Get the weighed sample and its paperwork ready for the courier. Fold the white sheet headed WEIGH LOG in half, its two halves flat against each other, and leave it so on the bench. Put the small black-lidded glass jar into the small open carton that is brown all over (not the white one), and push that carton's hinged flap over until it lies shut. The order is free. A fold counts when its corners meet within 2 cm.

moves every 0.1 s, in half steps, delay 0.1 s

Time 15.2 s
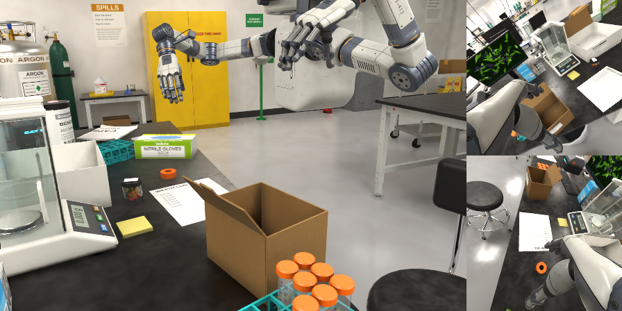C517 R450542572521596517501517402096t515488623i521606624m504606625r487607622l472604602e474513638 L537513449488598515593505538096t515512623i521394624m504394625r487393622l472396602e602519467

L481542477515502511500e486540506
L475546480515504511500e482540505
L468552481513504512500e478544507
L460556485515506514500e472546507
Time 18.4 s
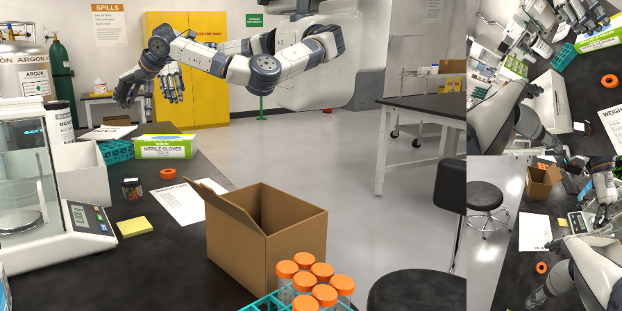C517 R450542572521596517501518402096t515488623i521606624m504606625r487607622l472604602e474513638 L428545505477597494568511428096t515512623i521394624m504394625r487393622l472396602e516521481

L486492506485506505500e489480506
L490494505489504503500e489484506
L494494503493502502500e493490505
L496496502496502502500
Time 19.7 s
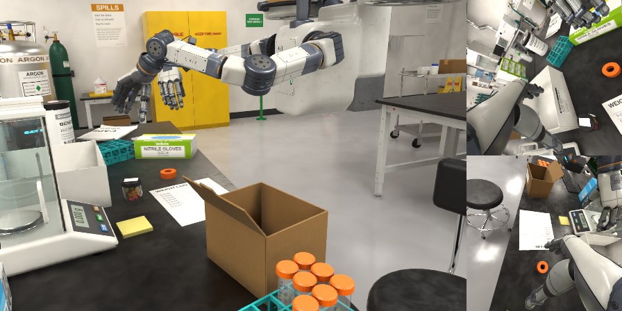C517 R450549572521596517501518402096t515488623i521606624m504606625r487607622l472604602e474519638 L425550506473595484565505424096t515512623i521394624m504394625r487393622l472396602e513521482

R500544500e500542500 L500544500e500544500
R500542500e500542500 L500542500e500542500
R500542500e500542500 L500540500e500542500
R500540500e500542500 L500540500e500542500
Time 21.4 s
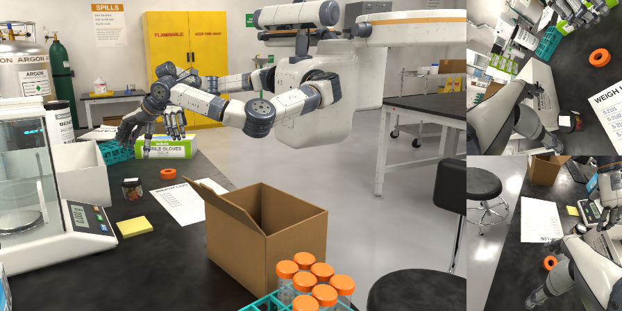C517 R450575572521596517501518402096t515488623i521606624m504606625r487607622l472604602e474546637 L425576506473595484565505424096t515512623i521395624m504394625r487393622l472396602e513549483

L491530495t500496501i500507501m500505500r500505500l500503502
L488542492t500494500i500505500m500505500r500505500l500504502
L487558488t500494501i500502500m500501500
L484568488t500484502i500506501m500504500
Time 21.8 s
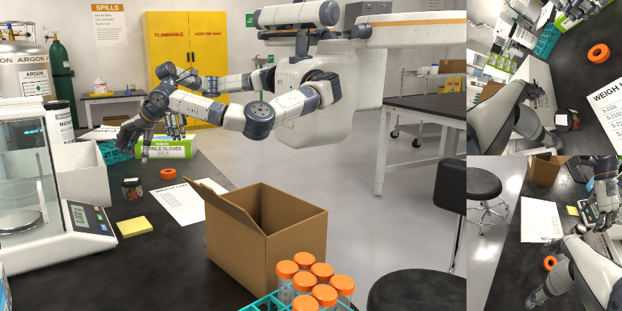C517 R450575572521596517501518402096t515488623i521606624m504606625r487607622l472604602e474546637 L423582505474595484565505424090t515506624i521402626m504400625r488400622l472400605e513551484

L488566492t500495501i500503501m500502500
L494560495t500489501i500507501m500505500
L497552497t500508498i500497499m499500500
L499544499m500499500
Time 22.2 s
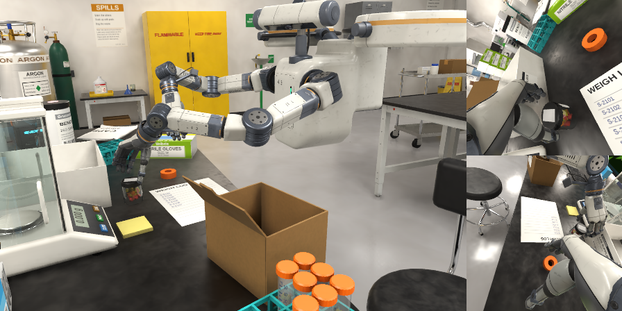C517 R450575572521596517501518402096t515488623i521606624m504606625r487607622l472604602e474546637 L421596503474595484565505424074t515495626i521407627m504404625r488402622l472402606e512556487

L500532500
L500520500
L500510500t500501500
hold
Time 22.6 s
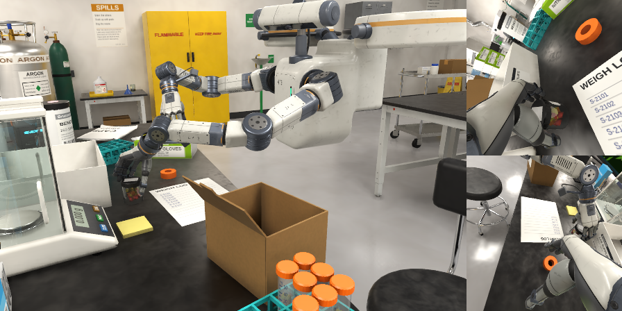C517 R450575572521596517501518402096t515488623i521606624m504606625r487607622l472604602e474546637 L421603503474595484565505424085t515503624i521403625m504403625r488402622l472402606e513559488

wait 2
Lt500494500i500505500m500505500r500505500l500501501
hold
Lt500494500i500505500m500505500r500505500l501503501
Lt500494500i500505500m500505500r500505500l501505502
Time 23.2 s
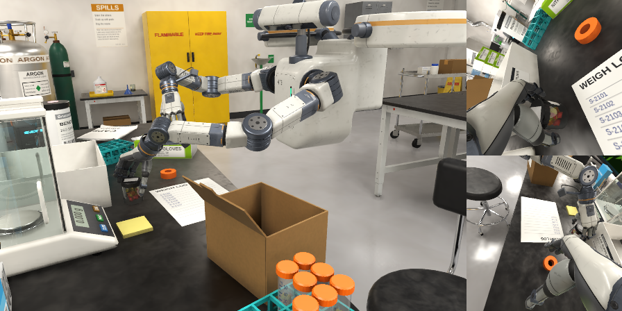C517 R450575572521596517501517402096t515488623i521606624m504606625r487607622l472604602e474546637 L421603503473595484565505424077t515499624i521407625m504407625r488406622l472403606e513560488

Lt500494500i500505500m500505500r500505500l500506502
Lt500495500i500505500m500505500r500505500l499506501
Lt500495500i500505500m500505500r500505500l499504500
Lt500495500i500505500m500505500r500505500l499500499
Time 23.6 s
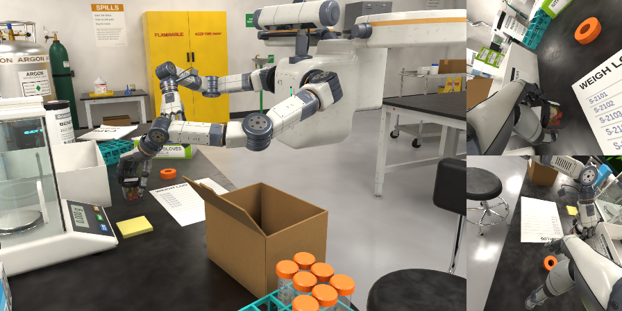C517 R450575572521596517501517402096t515488623i521606624m504606625r487607622l472604602e474546637 L421603503473595484565505424064t515492624i521413625m504413625r488412622l473414610e513560488

Lt500495500i500505500m500505500r500505500
Lt500496500i500505500m500505500r500505500
Lt500501500i500505500m499500500r500505500
Li500501500m500499500r500505500
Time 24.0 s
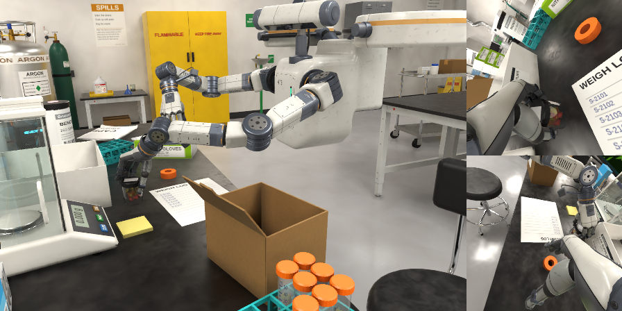C517 R450575572521596517501517402096t515488623i521606624m504606625r487607622l472604602e474546637 L421603503473595484565505424054t515488624i521419625m504418625r488419622l473417611e513560488

Lt500493500i500502500m500502500r500504500l500505498
Lt501485499i500505500m500504500
Lt501480498i500508499m500505499
Lt501482498m500505499r500503500
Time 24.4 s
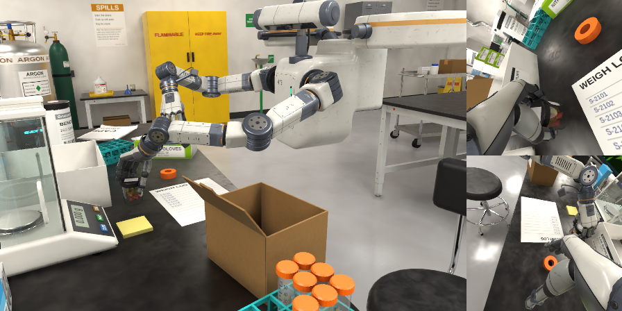C517 R450575572521596517501518402096t515488623i521606624m504606625r487607622l472604602e474546637 L421603503473595484565505424053t515487624i521421626m504418626r488422622l473422610e513560488

Lt500482498i500510499m500507499l499501500
Lt500482497
hold
Lr500503499
hold
L501496501
L501488501
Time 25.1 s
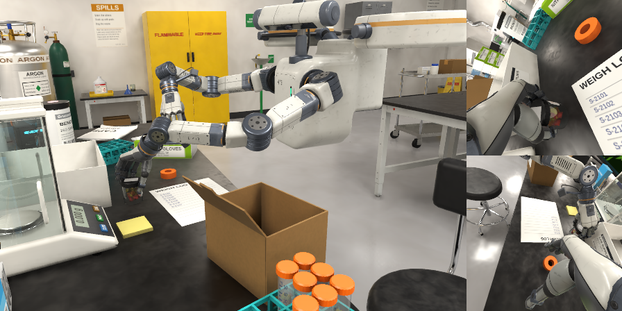C517 R450575572521596517501517402096t515488623i521606624m504606625r487607622l472604602e474546637 L421603503474595484565505424051t516486624i521421626m503419626r487423622l472423609e513560488

L506470503
L510448504
L516428501
L521414501e513466468
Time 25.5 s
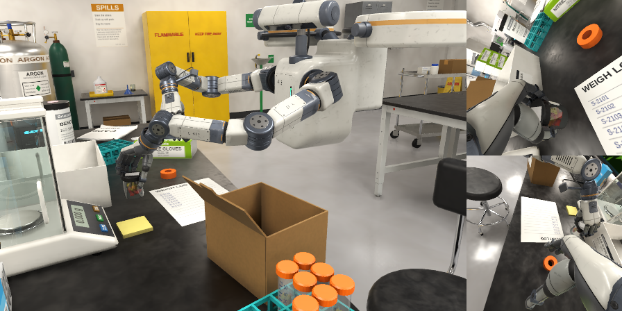C517 R450575572521596517501517402096t515488623i521606624m504606625r487607622l472604602e474546637 L422597503473595484565505424051t516486624i521421626m503419626r487423621l472423609e514558486

L536412490
L554422474500500500500
L567438453
L576458442
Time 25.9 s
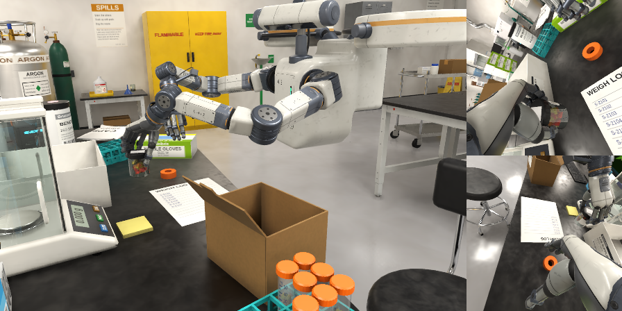C517 R450575572521596517501517402096t515488623i521606624m504606625r487607622l472604602e474546637 L431577500472595483565506424051t516486624i521421626m503419626r487423621l472423609e521552474

L581470436
L581474436
L582474434
L582474434
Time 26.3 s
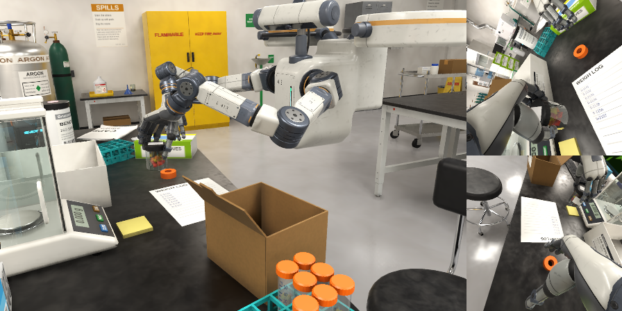C517 R450575572521596517501517402096t515488623i521606624m504606625r487607622l472604602e474546637 L447571488472595484565506424051t516486624i521421626m503419626r487423621l472423609e533552465

L582474434
L581474433e579480470
L581474433t499482497i499509499m501506499r501502500
L581474433
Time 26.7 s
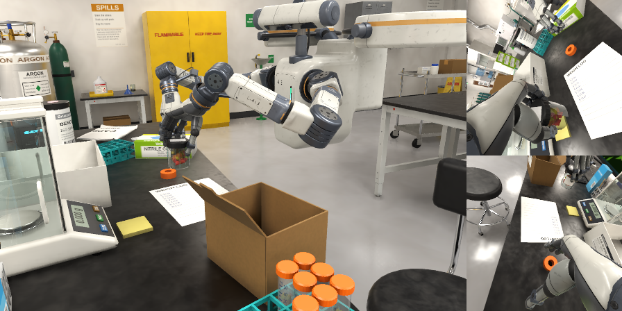C517 R450575572521596517501517402096t515488623i521606624m504606625r487607622l472604602e474546637 L465565474473595484565506424051t516486624i521421626m503419626r487423621l472423609e550549458

L579476432
L576480429
L575486425
L572490422500502500500
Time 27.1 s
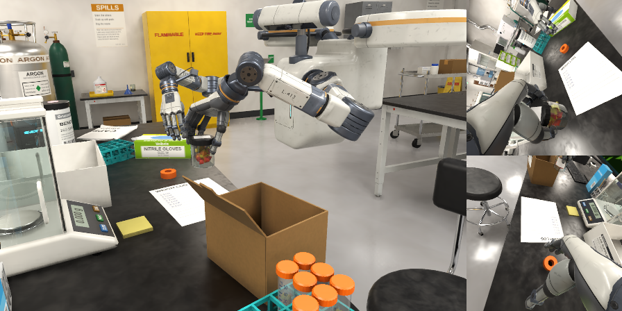C517 R450575572521596517501517402096t515488623i521606624m504606625r487607622l472604602e474546637 L482560460473595484565506424051t515486624i521421626m504419626r488423622l472423609e566544455

L566496417500504500500
L563502411500504500500
L557508411499504499500
L555510411499504499500
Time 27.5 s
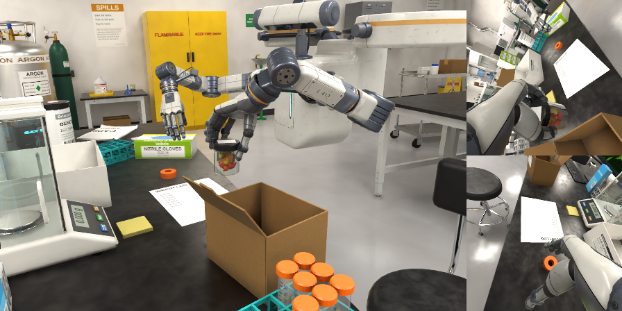C517 R450575572521596517501517402096t515488623i521606624m504606625r487607622l472604602e474546637 L499559440472595485563506422051t515486624i521421626m504419626r488423622l472423609e577540455

L548510419499504499500
L538508432499504499500
L528506449
L517504470
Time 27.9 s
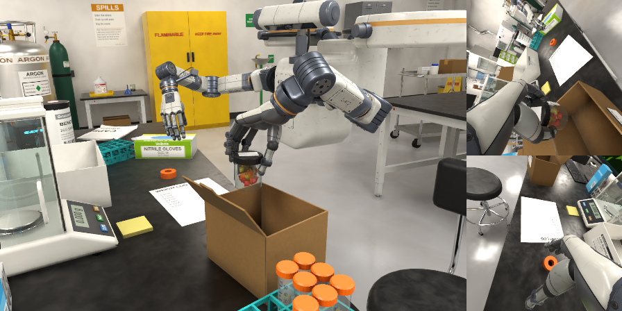C517 R450575572521596517501517402096t515488623i521606624m504606625r487607622l472604602e474546637 L509561423471595486560506420051t515487624i521421626m504419626r488423622l472423609e572541455

L509502484499500499500
hold
L499500499
hold
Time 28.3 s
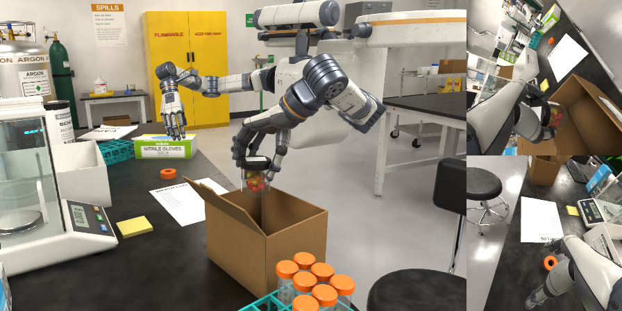C517 R450575572521596517501518402096t515488623i521606624m504606625r487607622l472604602e474546637 L511562420472595485560506420051t515487624i521421626m504419626r488423622l472423609e570540455

L500500500
L501504499
L501510499
L501522496
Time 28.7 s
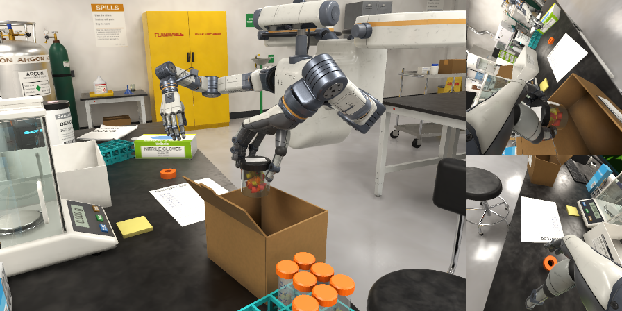C517 R450575572521596517501518402096t515488623i521606624m504606625r487607622l472604602e474546637 L511562420472595485560505420051t515486624i521421626m504419626r488423622l472423609e570541455

L503536494
L504552493e517506502
L501566496e520506502
L500570497501498499500
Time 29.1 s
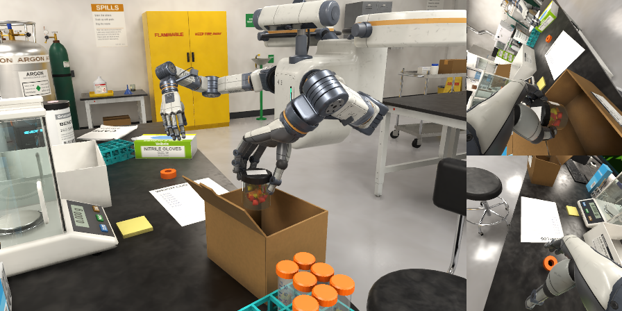C517 R450575572521596517501517402096t515488623i521606624m504606625r487607622l472604602e474546637 L511570419472595485560505420051t515487624i521421626m504419626r488423622l472423609e573542455

L500572500
L500572500
L501572501
L501564501
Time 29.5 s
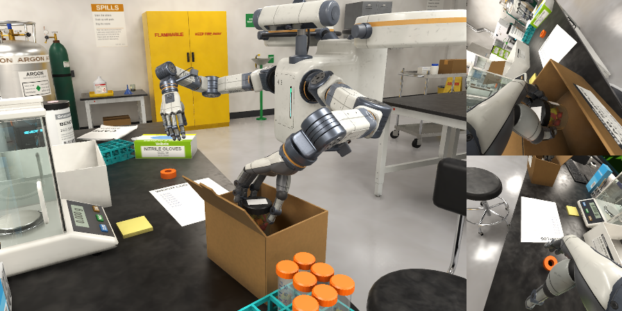C517 R450575572521596517501517402096t515488623i521606624m504606625r487607622l472604602e474546637 L511586419473595485561505421051t515487624i521421626m504419626r488423622l472423609e575545456

L500558500
L500544500
L500528500
L500514500
